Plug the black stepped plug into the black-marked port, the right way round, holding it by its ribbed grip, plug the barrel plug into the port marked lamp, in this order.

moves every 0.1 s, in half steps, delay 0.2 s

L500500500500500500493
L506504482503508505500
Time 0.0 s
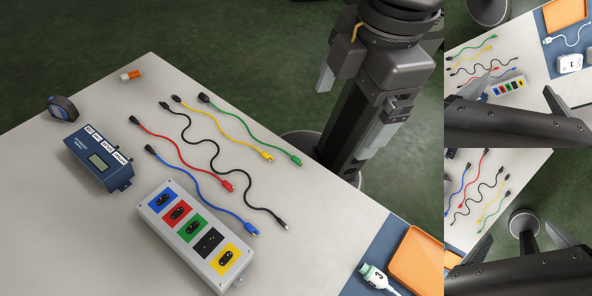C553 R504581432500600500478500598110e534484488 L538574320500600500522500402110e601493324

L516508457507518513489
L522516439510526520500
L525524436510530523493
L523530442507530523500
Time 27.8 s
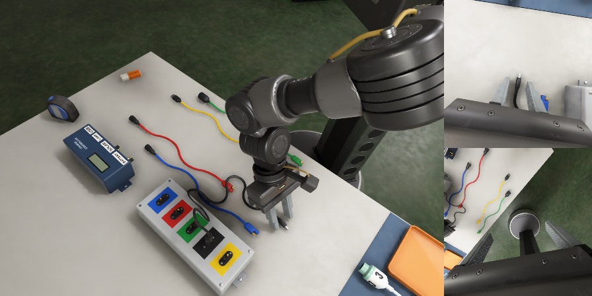C553 R504581432500600500478500598110e534484488 L535662321528590466423500436034e549556321

L500504500500500500467
hold
hold
hold
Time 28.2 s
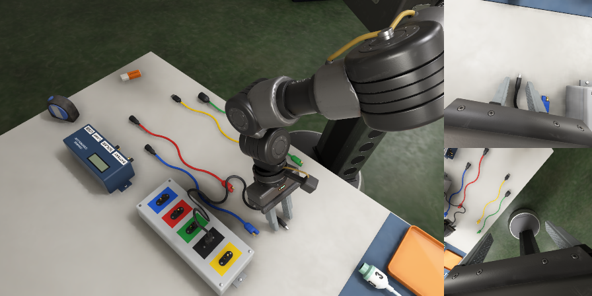C553 R504581432500600500478500598110e534484488 L535662321528590466423500436021e548556321

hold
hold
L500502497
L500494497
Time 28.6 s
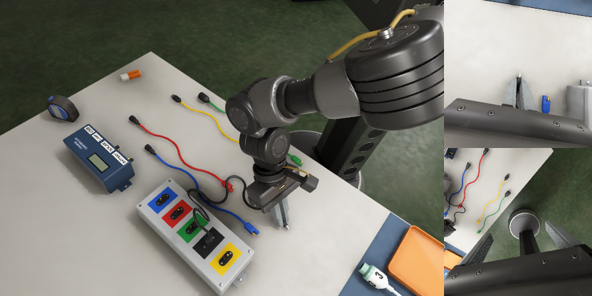C553 R504581432500600500478500598110e534484488 L535662322528590466423500436008e548556321

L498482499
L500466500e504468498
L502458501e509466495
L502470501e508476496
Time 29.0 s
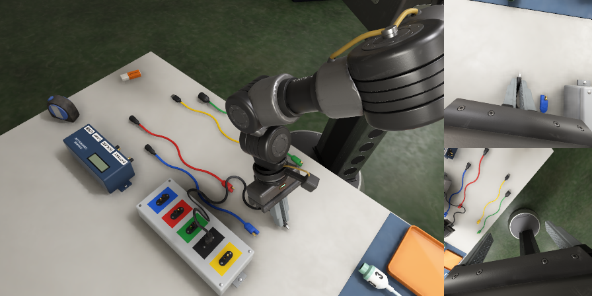C553 R503581432500600500478500598110e534484488 L535658321528590466423500436008e549553320

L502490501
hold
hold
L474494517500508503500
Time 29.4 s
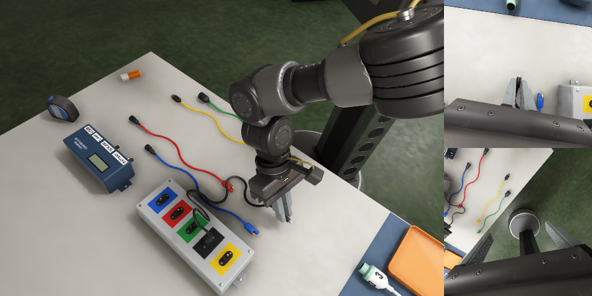C553 R504581432500600500478500598110e534485488 L535654321528590466423500436009e550550320

L448486538501516506500
L424480555501524508500
L412480563500530510500
L408480565500536513500
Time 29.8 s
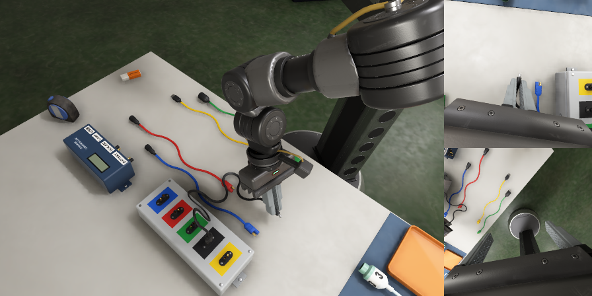C553 R504581432500600500478500598110e534485488 L526652328521591464417498444008e545548325

L412482563500536513500
L416484559500538513500e466484547
L420488557500538513500e469484547
L420492557500538513500
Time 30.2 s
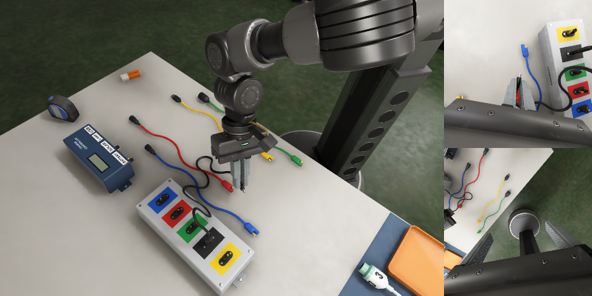C553 R504581432500600500478500598110e534484488 L507649341504592461406490468008e536546336

L424498555500538513500
L424500555500538513500
L425502553502538514500e485520519
L427504552502536514500e490522513
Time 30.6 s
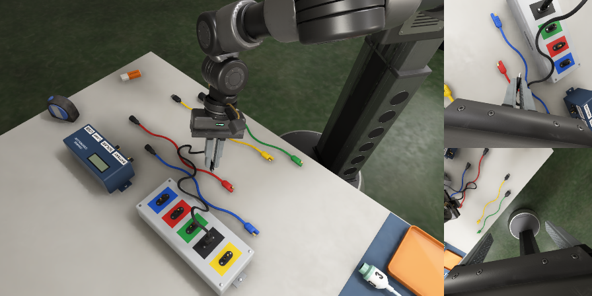C553 R504581432500600500478500598110e534484488 L490648352485591462402482495008e531545344

L425504553502538514500e490530510
L424504555500538513500e489534511
L422504554500538513500e489528514
L421506555500538513500e487518523
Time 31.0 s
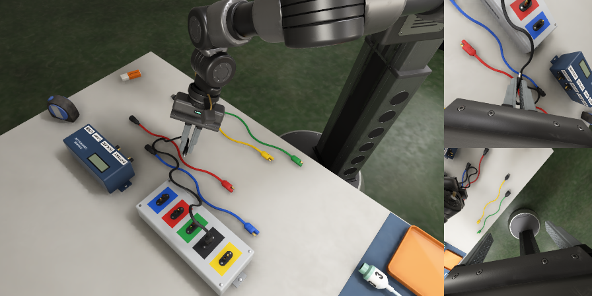C553 R504581432500600500478500598110e534484488 L474648364468589469406473521008e528550347

L416504559502538514500e486512527
L411502562502536514500
L405506563502536514500
L401512552500534513500
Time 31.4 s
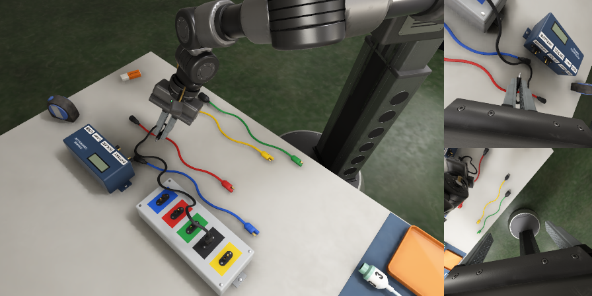C553 R504581432500600500478500598110e534484488 L457650375453586480417465545008e525554354

L400516531501530511500e488550531
L422518500501520508500e493548522
Re500500500 L446518475e497538513
L468512470
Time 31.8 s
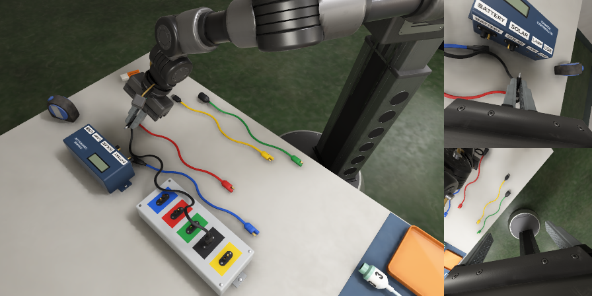C553 R503581432500600500478500598110e534484488 L437653382444583491431460560008e522563361

L482506478500502500500
L488498486
L495500493500500500500
L498500496e502512494
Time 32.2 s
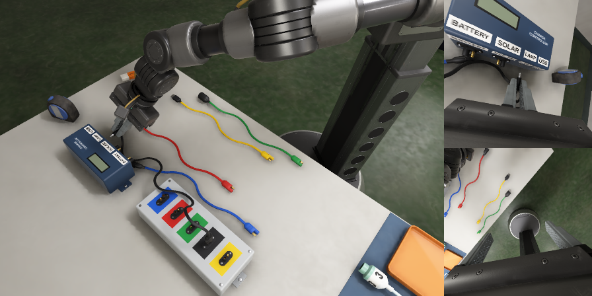C553 R504581432500600500478500598110e534484488 L432654378444582492432459561008e522566363

Le503510492
hold
hold
hold
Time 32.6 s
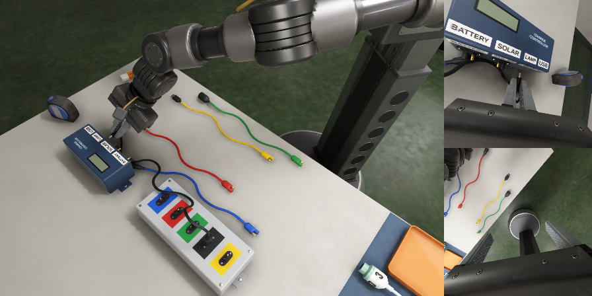C553 R504581432500600500478500598110e534484488 L432654377443582492432459561008e522568362

hold
hold
L495502493501500498500
L490502487
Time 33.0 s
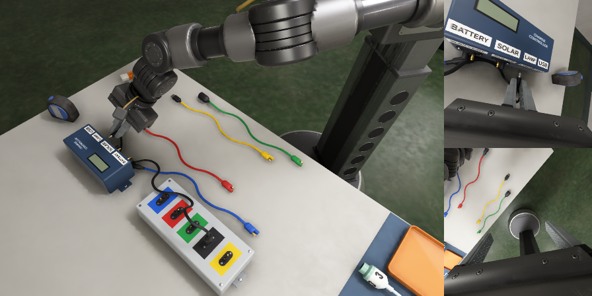C553 R504581432500600500478500598110e534484488 L432654377443582492432459561008e522568362

L488502486
L490500487
L488500486
L487498485
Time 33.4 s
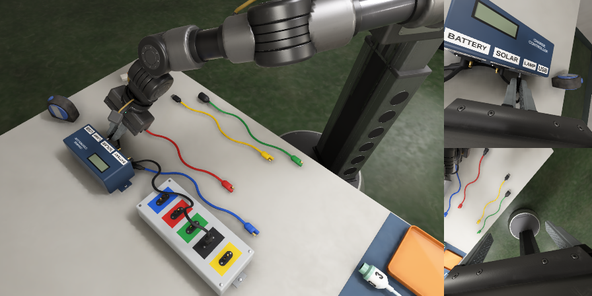C553 R504581432500600500478500598110e534484488 L430655375444583492432460561008e522569363

L485498483
L480498480
L480498480
hold
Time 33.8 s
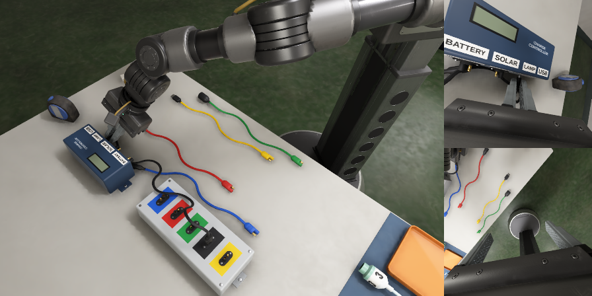C553 R504581433500600500478500598110e534484488 L429655374446584494432460561008e521570365

R495502496 L487496485
L490496490
L493496492
L495496493
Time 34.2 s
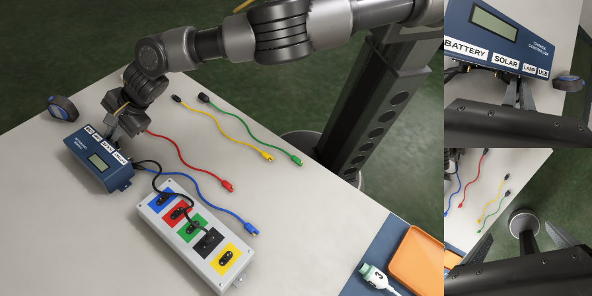C553 R504581433500600500478500598110e534484488 L429655374445584494432460561008e522570365

hold
hold
L495496493499498502500
hold
L497498495503502500500
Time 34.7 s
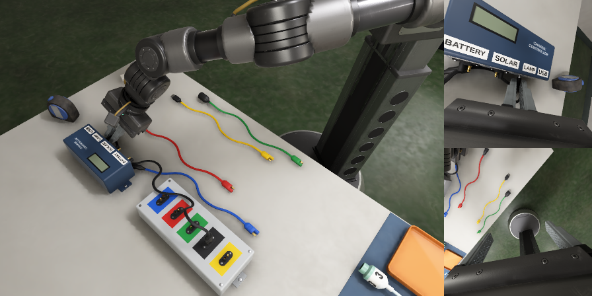C553 R504581432500600500478500598110e534484488 L429655374445583493432460561008e522570364

L497498495508506496500
L497498495512506494500
L497498495516506492500
L497496495517508491500
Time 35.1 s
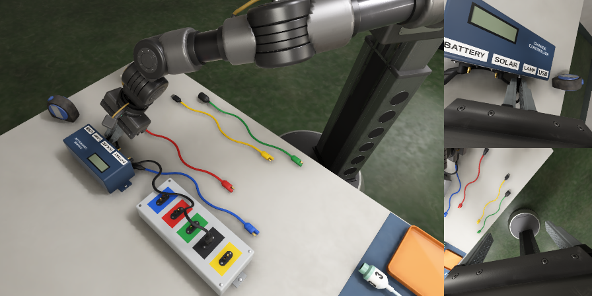C553 R504581432500600500478500598110e534484488 L429655374447585500432458561008e522570364

L497498495516508492500
L497498495512506494500
L497498495508504496500
L494500495504502498500
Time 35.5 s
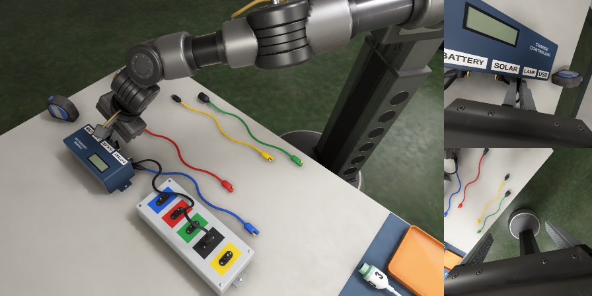C553 R504581432500600500478500598110e534484488 L429654374453587513433455559008e522572365

L494500495
hold
hold
L492500491
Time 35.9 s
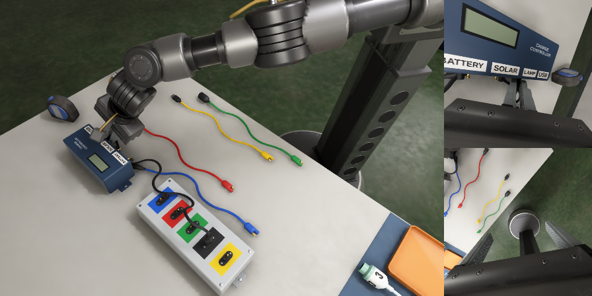C553 R504581432500600500478500598110e534484488 L429654374455588516433455559008e521573367

L489500489
L487500485
L485500483
L484500485
hold
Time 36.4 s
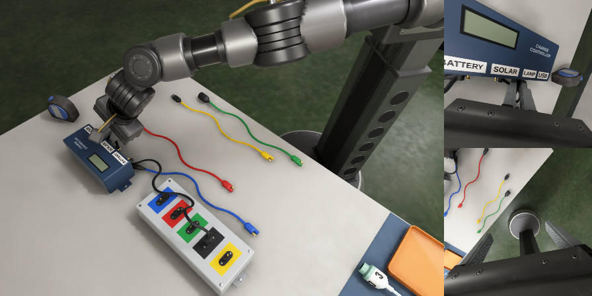C553 R504581433500600500478500598110e534484488 L429654373456588517433455559008e521575370

L495500493
L498500499
L502498501
L503498502
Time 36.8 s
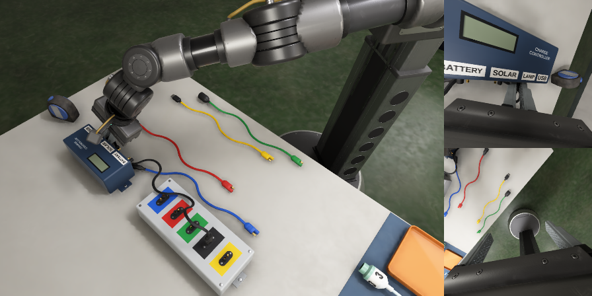C553 R504581432500600500478500598110e534484488 L428654372455588516433455559008e521574369

R500500500
hold
hold
L502498501
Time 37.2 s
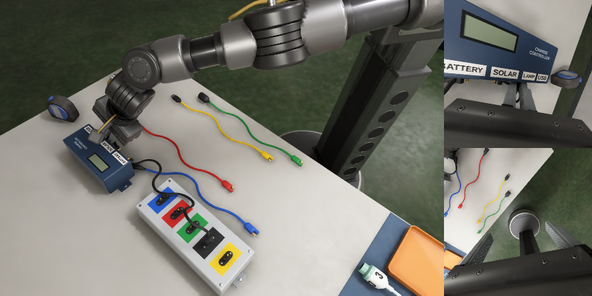C553 R503581432500600500478500598110e534484488 L428654372454588515433455559008e521573367

L500500500500500500510
hold
hold
hold
L503498500
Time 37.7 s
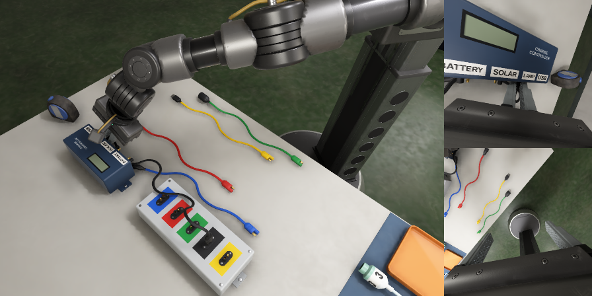C553 R504581432500600500478500598110e534484488 L428654373454588515433455559018e521574368

L516482500498500499500
L534466496496500499500
L555460488483498502500
L572470480470496502488
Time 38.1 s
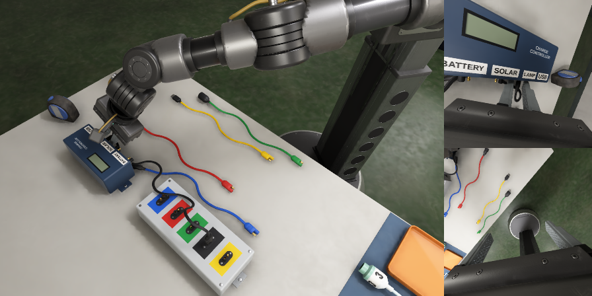C553 R503581432500600500478500598110e534484488 L430652373454588514433456559018e523568360

L574480477463494502500
L570492476460492502500
L565498475460492502500
L563500475460492502500
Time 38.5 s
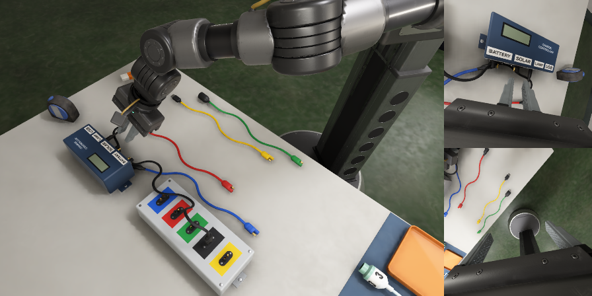C553 R504581432500600500478500598110e534484488 L444646368452588494432467565005e528558348

L564500474460492502500
L566502471459494501500
L566508465462494500500
L564516461463492502500
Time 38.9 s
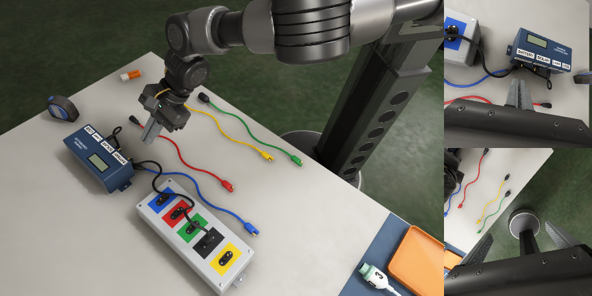C553 R504581432500600500478500598110e534484488 L458646363451581468429485568003e527555349

L550524458474494500500
L535528462484496500500
L521520473
hold
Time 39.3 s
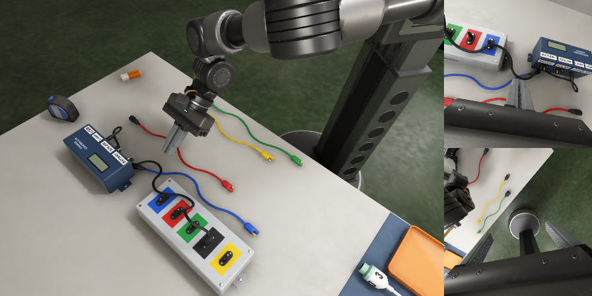C553 R503581432500600500478500598110e534484488 L469649355452572450426498568003e526559351

hold
hold
hold
hold
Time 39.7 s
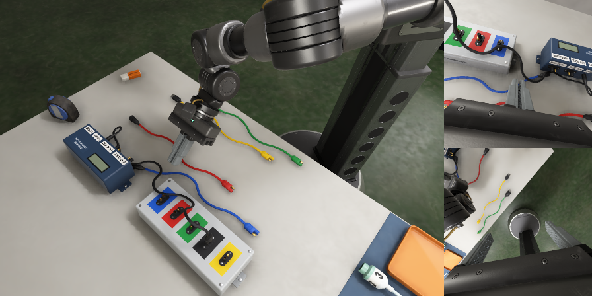C553 R504581432500600500478500598110e534484488 L471651353452571448426500567003e526560351

L493516489
L486532482
L482538478
L480532480e507532488
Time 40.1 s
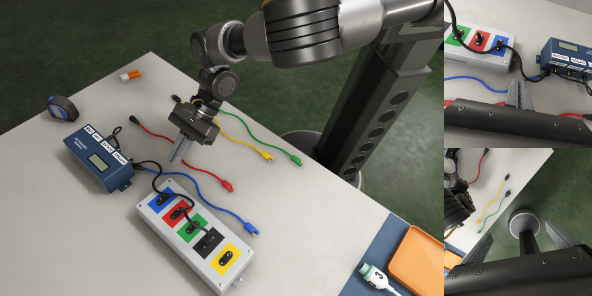C553 R504581432500600500478500598110e534484488 L470653352453571448426500567003e526562350

L484526482e508530486
L488518486
L492510491
L497506498e498498503
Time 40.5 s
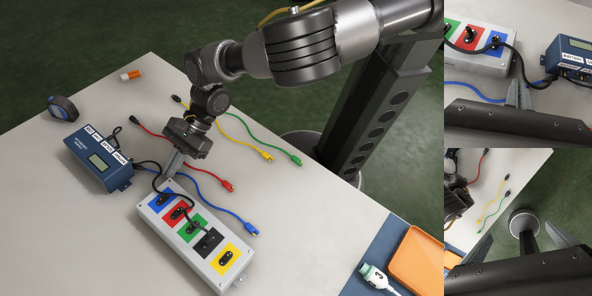C553 R503581432500600500478500598110e534484488 L467660348453571448426500567003e528568349

L505502507e495492506
L512498514
L518498519
L521500522
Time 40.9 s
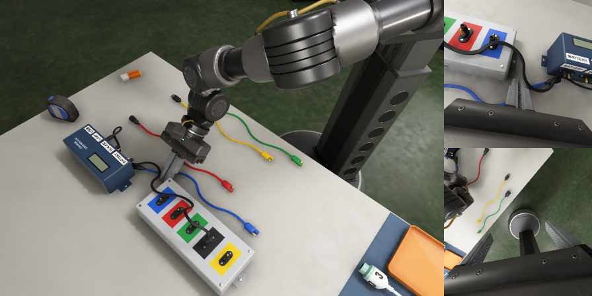C553 R503581432500600500478500598110e534484488 L467661348453571448426500567003e527567350

L521500522
L518500522
L516500518
L512500514
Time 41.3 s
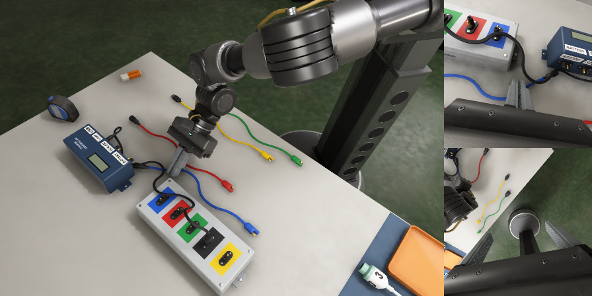C553 R504581432500600500478500598110e534484488 L471661352452571448426500567003e526568351

L507496508
L503486502
L503468500
L506452502501500498540
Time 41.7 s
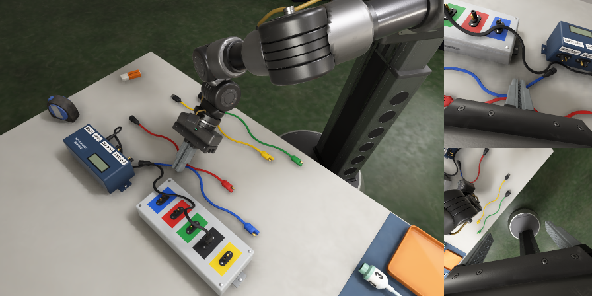C553 R504581432500600500478500598110e534484488 L473660355452571448426500567003e526567352

L515434507506500492540
L524424508513500487540e514418475
L531422509519500482540e521404470
L534428512522500479500e528416464
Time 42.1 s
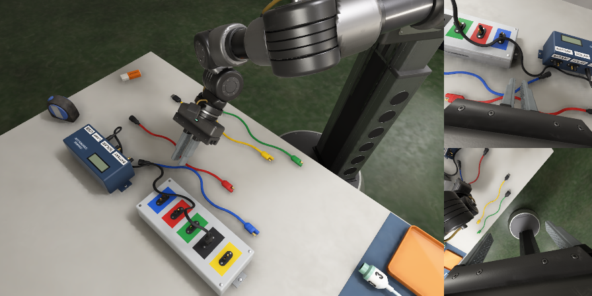C553 R503581432500600500478500598110e534484488 L475649356455574450426500567027e528556348

L531438509519500482500e529436467
L524450508515500487500e523444480
L513472505509500492500
hold
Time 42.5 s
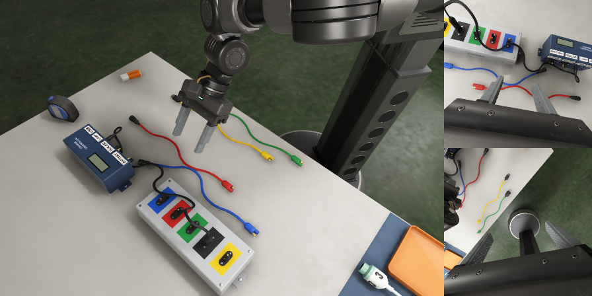C553 R504581432500600500478500598110e534484488 L481635358464585461426500567059e533541342

L502498501
L500500500
L498502499501502498491
L493512499502510494500
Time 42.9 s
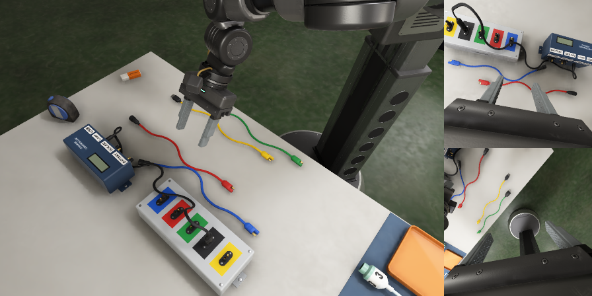C553 R503581432500600500478500598110e534484488 L483632358466587463426500567059e534539341

L486520499504518488479
L482526501507524485500
L482528501508528483488
L484526500509532482500
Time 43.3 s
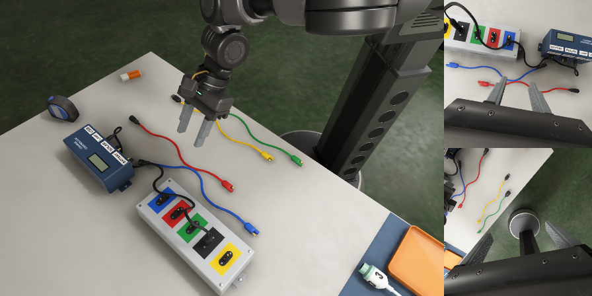C553 R504581432500600500478500598110e534484488 L481635358469589468432503574038e534542340

L484524500509532482488
L484524500509530482500
L484522500509530482500
L486522502509530482500
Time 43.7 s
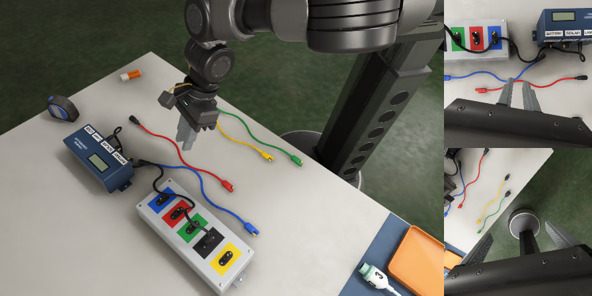C553 R504581432500600500478500598110e534484488 L477641358475595480451505587014e535545338

L486524502506532482500
L487524500506532482500
L487524500509530482500
L487528500509530482500
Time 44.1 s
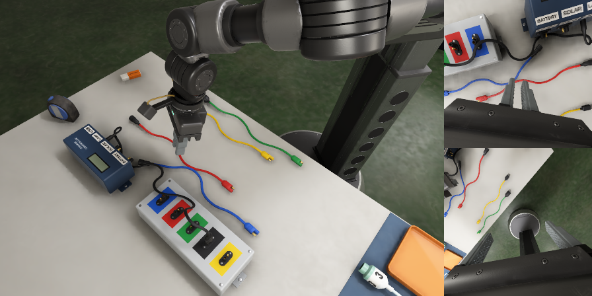C553 R504581432500600500478500598110e534484488 L474646358485598490472505596014e532549341

L487534500508530483500
L486544499505524487500
L487552497505516491500e479560537
L491546498502508494500e488556529
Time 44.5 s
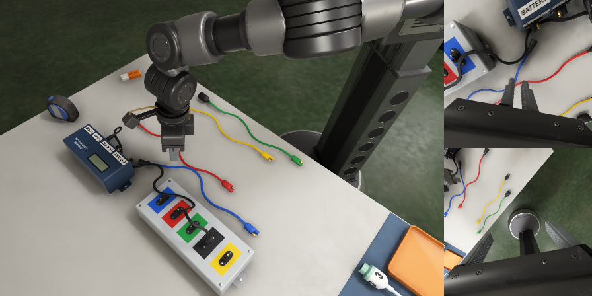C553 R504581432500600500478500598110e534484488 L471652358497600499494501600014e527555349

L497534498e495538516
L500522497
L498510499
L500508500
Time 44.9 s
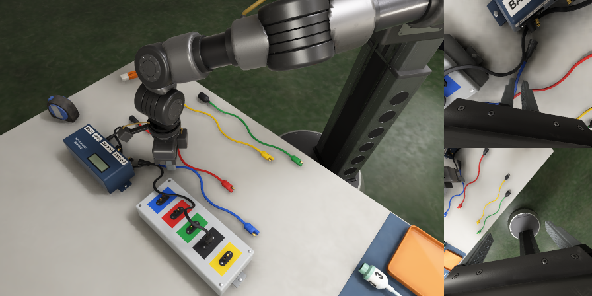C553 R503582432500600500478500598110e534484488 L469661357501600500499500600014e525564354

L500504500
hold
hold
hold
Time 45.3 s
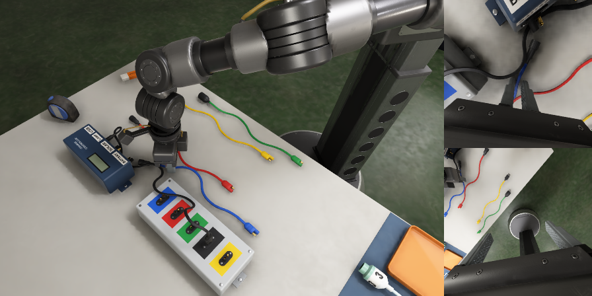C553 R504581432500600500478500598110e534484488 L469663357501600500499500600014e525565354

L500500500500500500492
hold
hold
hold
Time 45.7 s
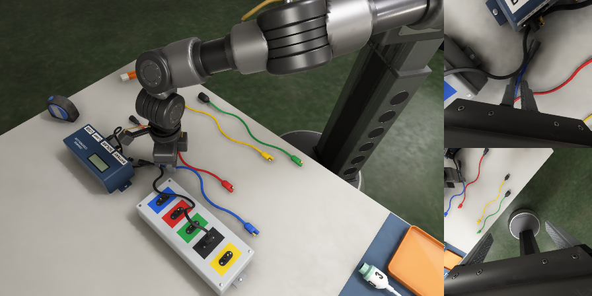C553 R504581432500600500478500598110e534484488 L469663357501600500499500600004e525565354

hold
L500498503500506500500
L499498504500514500500
L496496505500522500500
L496496505500530500500
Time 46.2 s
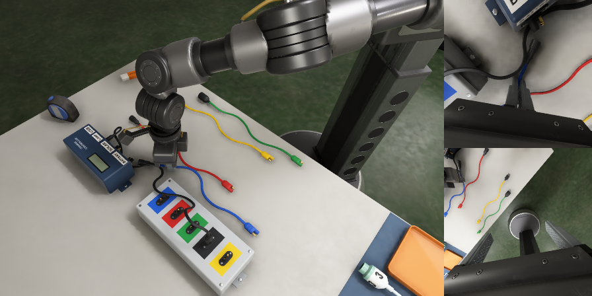C553 R504581432500600500478500598110e534484488 L469663358501600500502500600004e525565354

L495498506500534500500e499502507
L497500508500536500500e499506507
L497500508500536500500e499506507
L495500506502536501500e499504504
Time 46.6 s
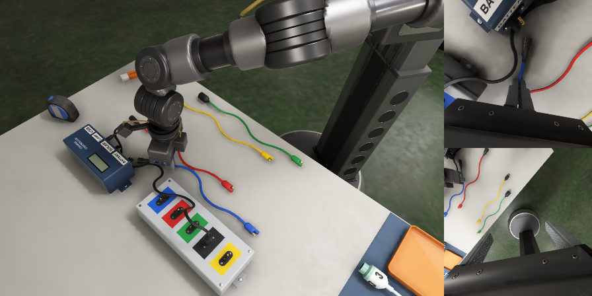C553 R504581432500600500478500598110e534485488 L468662359501600500524500597004e524565356

L495502506500534500500e498504509
L495500506499530502500e495498506
L498500506500518500500
L500500500
